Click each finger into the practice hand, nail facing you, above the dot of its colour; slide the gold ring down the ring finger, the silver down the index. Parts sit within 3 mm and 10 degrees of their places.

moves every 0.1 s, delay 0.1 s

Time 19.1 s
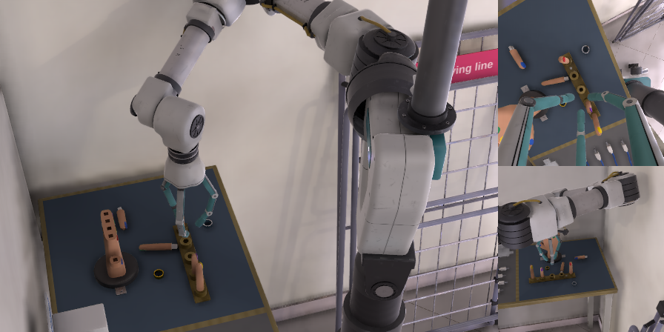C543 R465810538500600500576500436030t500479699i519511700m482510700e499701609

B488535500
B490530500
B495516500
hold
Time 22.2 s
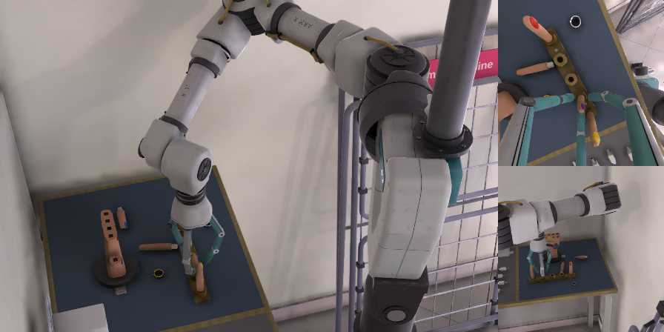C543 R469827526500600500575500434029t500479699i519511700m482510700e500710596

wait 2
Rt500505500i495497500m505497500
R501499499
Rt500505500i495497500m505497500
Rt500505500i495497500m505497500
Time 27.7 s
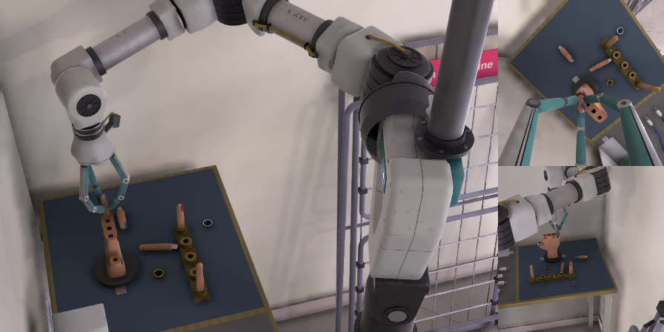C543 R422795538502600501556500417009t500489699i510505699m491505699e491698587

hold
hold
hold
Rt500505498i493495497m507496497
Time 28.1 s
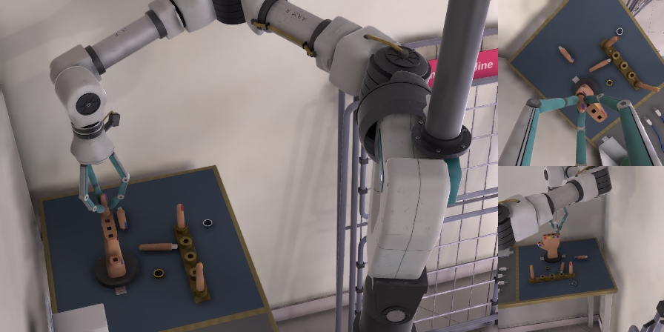C543 R422794539502600501556499417009t500489699i510506700m491506699e491698588

R501497499t500500499i500499500m501500500
Rt500499500i501500500m499500500
Rt500498500i501501500m499501500
R501497498t500498500i501501499m499501499
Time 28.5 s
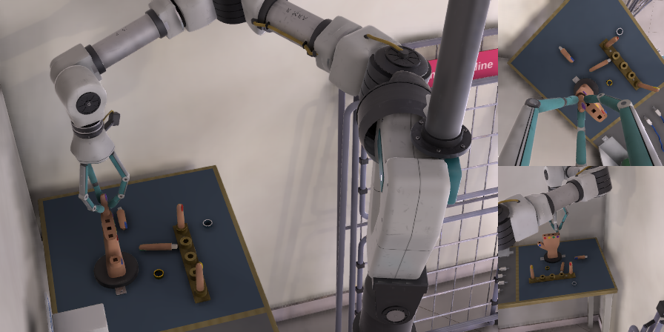C543 R422794539502600501556499417013t500488699i511507700m489507700e491697588

R501496498t500497500i502501499m498501499
R502487498t500492501i508504500m493504500
R504481499500501500500t500490501i510505500m490505501
R516486503500506500500
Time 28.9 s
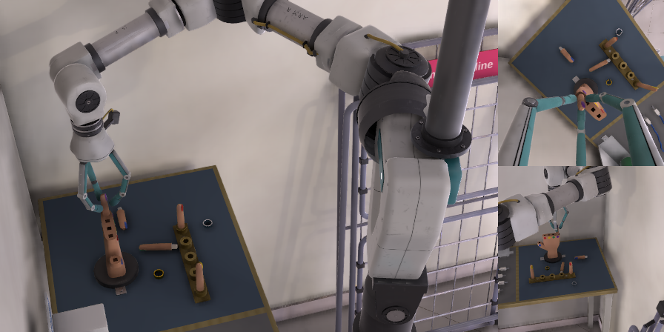C543 R422792539502600501556499417024t500481699i516509700m484509699e491697588

R529501508500512501500t500496500m496502500
R540524512500517501500e524507524
R543542513500519501500e525513524
R541555511500520500500e520518519
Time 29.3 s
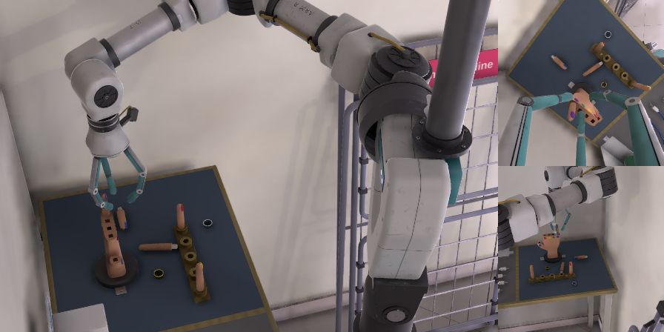C543 R431794541501600501544500410037t500475699i522512700m479512700e496696593

R537562510500520500500
R530565508500520500500
R525567506500520501500
R518564504500519501500
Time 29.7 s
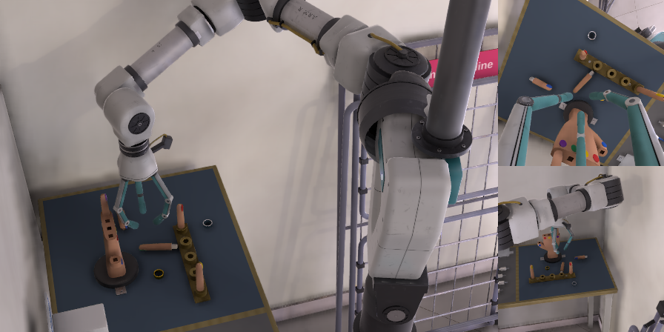C543 R442814545501600500523500403037t500475699i522512700m479512700e502702598

R511558502500517501500
R506546500500512501500e495522494
R503534499e495517494
R501519499e496508496
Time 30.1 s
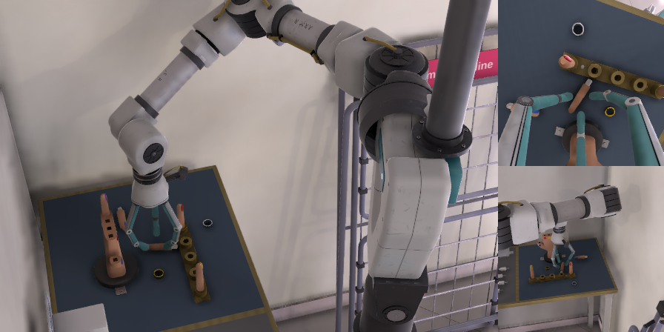C543 R446833546500600500505500400037t500475699i522512700m479512700e501712597

hold
hold
hold
hold
Rt500503500i497499500m502499500
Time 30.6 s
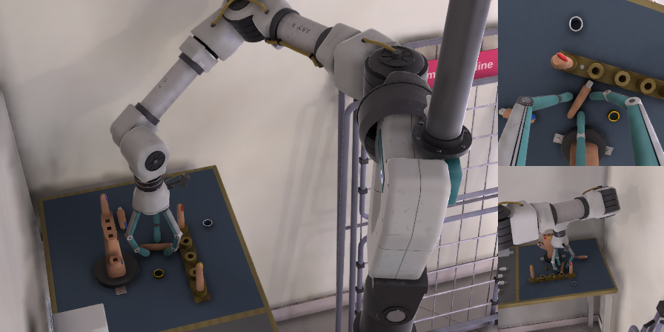C543 R446837546500600500504500400037t500475699i522512700m479512700e500713596

R501500499t500505500i495498500m504498500
Rt500505500m504498500
Rt500505500i496497500m504498500
Rt500505500i496497500m504497500
Rt500505500i496497500m504497500
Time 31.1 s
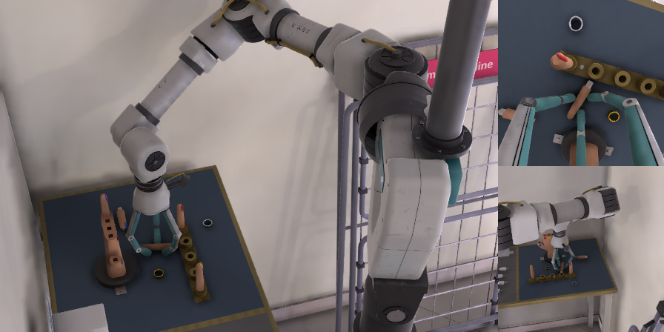C543 R446837546500600500504500400026t500481699i517510700m483510699e500714596

Rt500501500i495497500m504497500
R501498499500499500500t500503499i496498499m504498499
R502491498500495500500t500508497i491495496m508495496
R503484495500490500500t500513496i488492495m512493495
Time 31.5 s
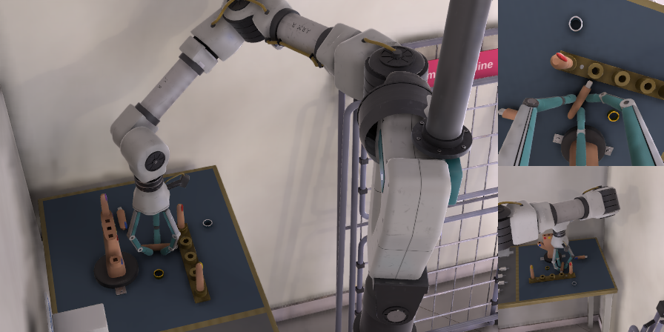C543 R446837546500600500504500400020t500483700i514508700m486508700e500713596

R505481487500479500500t500512496m510492496
R508484480500469500500t500512496i492491497m508491497
R509489474500462500500i494491497m506491497
R510492471500460500500
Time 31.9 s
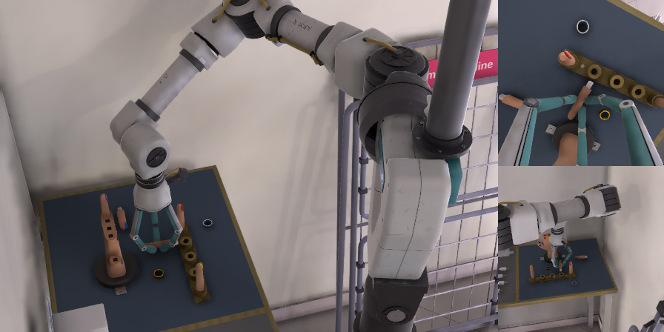C543 R447832542500600500529500404014t500485699i510508698m490508698e499711596

R511494470500459500500i495490497m506490497
R511495470500459500500e488497489
R511497470500459500500
R511498470500459500500i495490497m504490497
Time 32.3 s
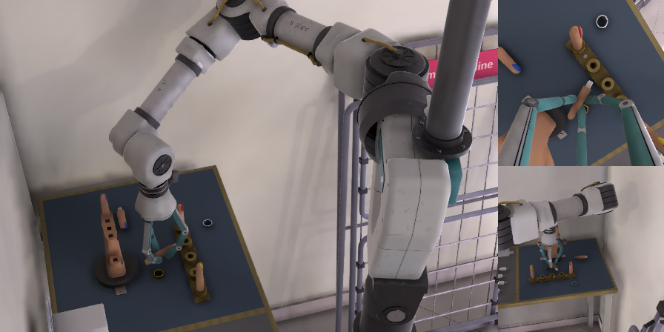C543 R450830534500600500565500424014t500484699i510507698m490507698e497711593

R512499470500459500500
R512500471500459500500
R512500471500459501500e487499486
R511501471500459501500i496490497m504491497
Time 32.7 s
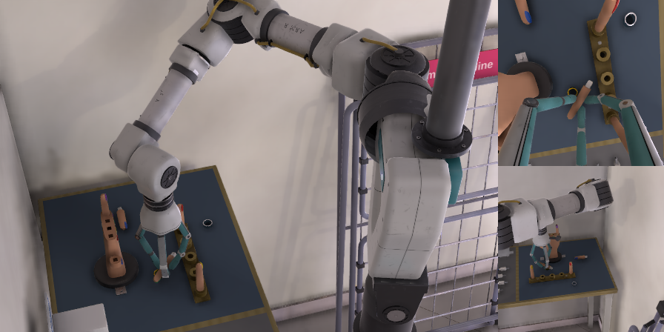C543 R453830524500600500592500461014t500484699i510507698m490507698e492710589

R511502470500459500500
R510503470500459500500i497490497m503490497
R511506471500459500500
R510508473500460501500
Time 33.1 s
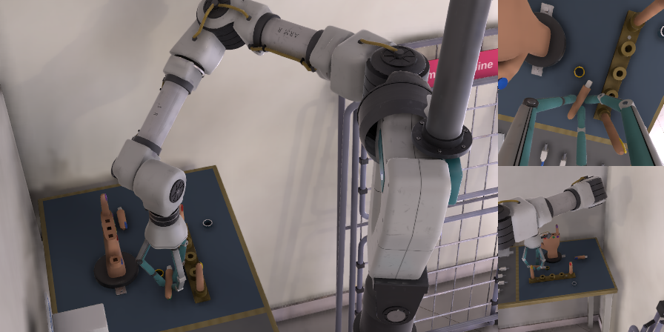C543 R457831515500600500600500508014t500484699i510506698m490507698e487710583

R509512479500467501500e489506484
R506514486500475500500
R504511493500485500500
hold
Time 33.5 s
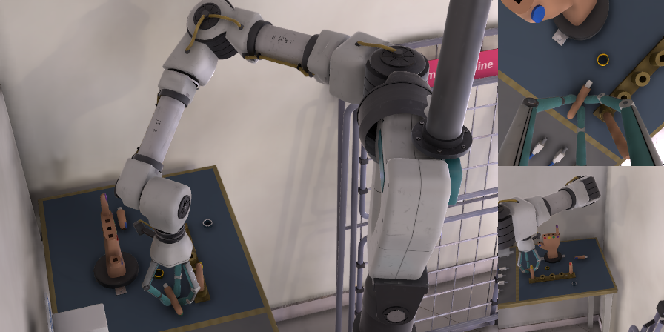C543 R459835507499600500589501546014t500483699i510506698m490506698e483712577

hold
hold
hold
R500499499t500507498i499495499m501495499
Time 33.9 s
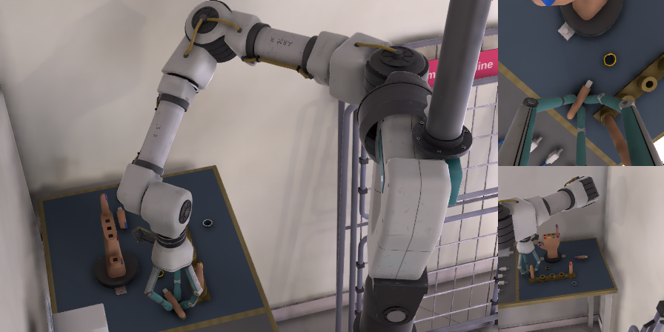C543 R460837507499600499586501552014t500483699i510506698m490506698e482713576

R500500499t500499500i500500501m500500501
Ri501500500m499500500
R501499498t500499500i502501500m498501500
Rt500499499
R501496499t500498500i503501500m497501500
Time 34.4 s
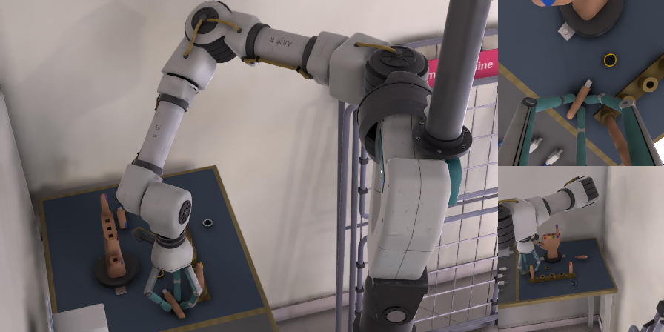C543 R460837507499600499586501552017t500481700i511507698m489507698e482713576

R501490499501501500500t500498500
R500483499502505501500t500499500i503501500m497501500
R499479496505515504500i503502500m497502500
R498479494509527508500i503502501m497502501
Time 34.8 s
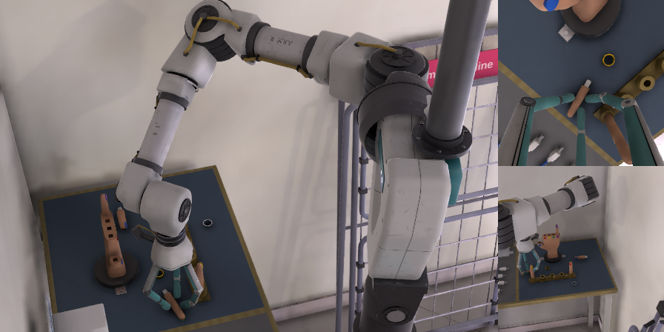C543 R459834507499600500586501550023t500479699i514508698m486508698e482711576

R497481492512535511500
R495482491512539514500i502501501m498501501e481491467
R495483490511539516500i501500500e481493464
R495484488510539517500m499500500e481495461
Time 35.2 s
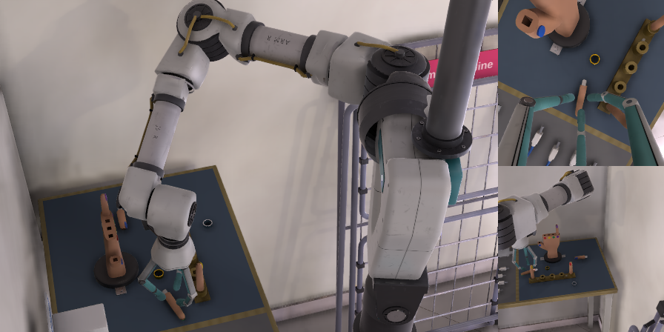C543 R458828506491599513598506519028t500479699i517510699m483510699e478708569

R498490485509539519500e482505459
R500498483508539520500e483515454
R505506484507538522500e485522452
R509512487507537524500e488528454
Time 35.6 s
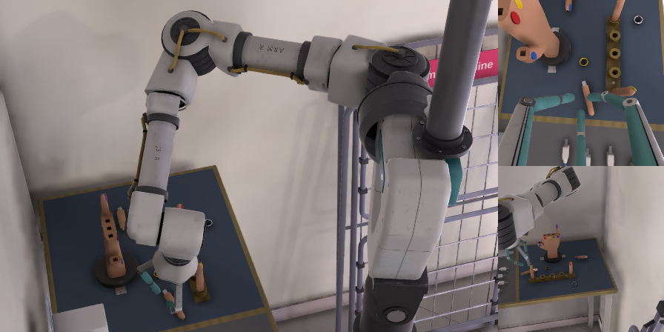C543 R456825502480593532591530473029t500479699i518510699m482510699e470710552

R513514491505535526500e492531456
R516515495504534527500e496534462
R515515499503530526500e500535469
R513516502502525522500e502531476
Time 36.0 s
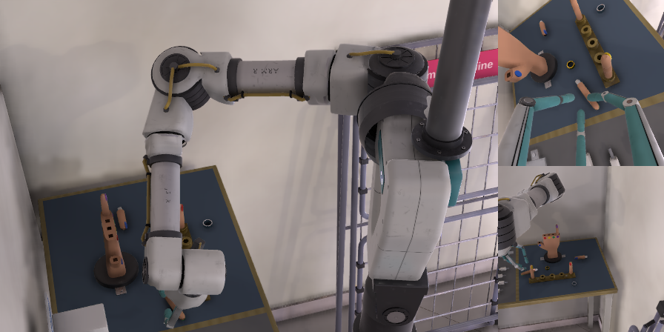C543 R458828501471584545566552446029t500479699i518510699m482510699e468718541

R507517504501516515500e503524486
R502517505501508508500e503517494
R500513504
hold
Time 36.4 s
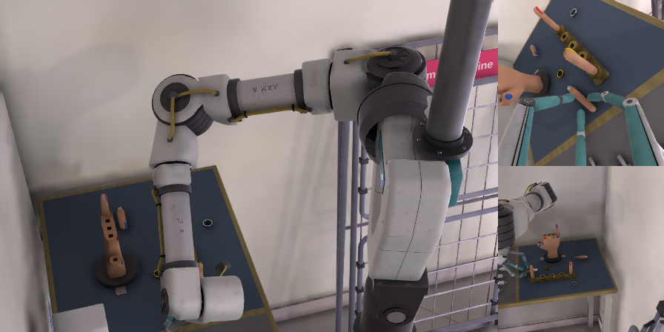C543 R461833502466577554541564435029t500479699i518510699m482510699e469727534

hold
hold
hold
R500500499t500504500i496498500m504498500
R500500498
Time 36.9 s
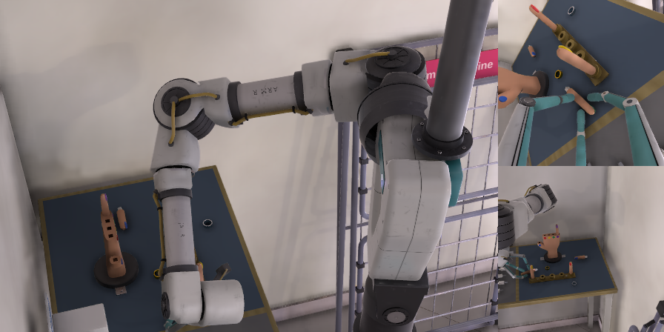C543 R461835503466577554541564435029t500479699i518510699m482510699e469728534

Ri496498500m504498500
R501500498t500504500i496498500m504498500
R501500499i496498500m504498500
Rt500504500i496498500m504498500
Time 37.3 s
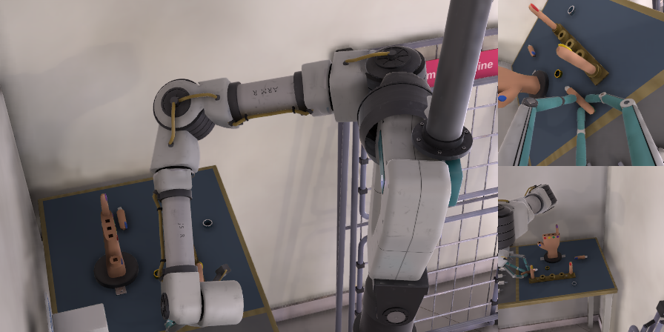C543 R460836503466577554541564435018t500484699i513508699m487508699e469728534

Rt500504501i501500500m499500500
Ri501501500m500501500
Rt500499500i498500499m502499499
R501498499t500503498i492496498m508496498
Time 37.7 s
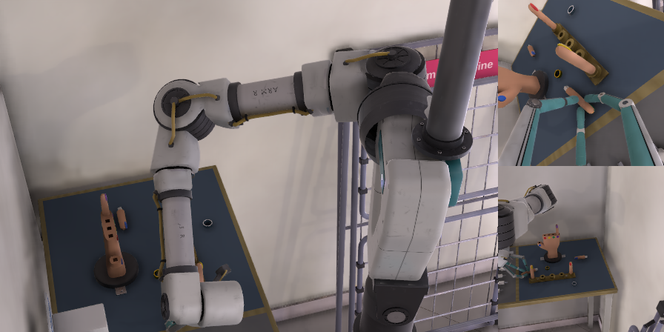C543 R460836503466577554541564435015t500488700i513507700m487507700e469728534

R501491499t500506497i489494496m511494496
R500481500499500499500t500508497
R499471501495499493500i488495496m512495496
R498465504491497487500i486495495m514495495
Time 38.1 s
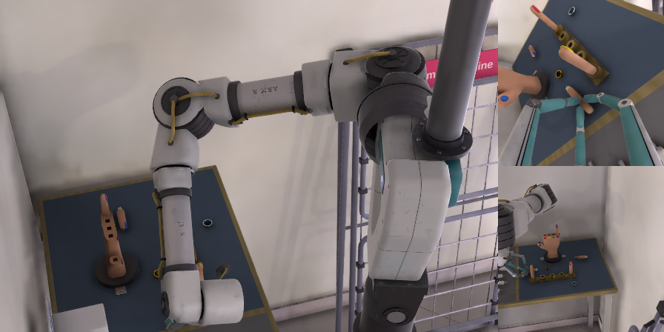C543 R460834503466577554541564435009t500492698i511505699m489505699e469727535

R498463508486496481500t500505498i485494494m516494494
R498464513483495478500
R498466518482494477500i484494494
R498469522481494477500t500504499m516495494
